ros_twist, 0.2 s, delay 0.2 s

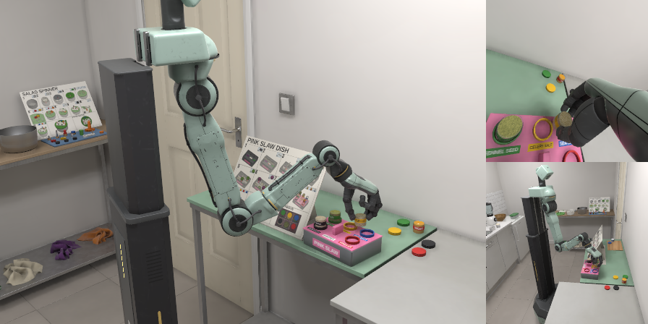R 584 -112 118, 1 -1 -100, 96 -28 1, 32, tips 20 30 149, 31 80 150, 8 81 150, -13 51 68. Base. Camera -447 -1449 891, 39 86 -33, 90 -43 -4

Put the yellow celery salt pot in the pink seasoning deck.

twist: {linear: {x: -0.009, y: 0.022, z: 0.002}, angular: {x: 0.00, y: 0.00, z: 0.00}}
gripper: {position: 0.017}
thumb: {thumb_x: 0.000, thumb_y: 0.000, thumb_z: 0.000}
index: {index_x: 0.000, index_y: 0.000, index_z: 0.000}
middle: {middle_x: 0.000, middle_y: 0.000, middle_z: 0.000}
ring: {ring_x: 0.000, ring_y: 0.000, ring_z: 0.000}
cmd_vel: {linear: {x: 0.000, y: 0.000}, angular: {z: 0.00}}
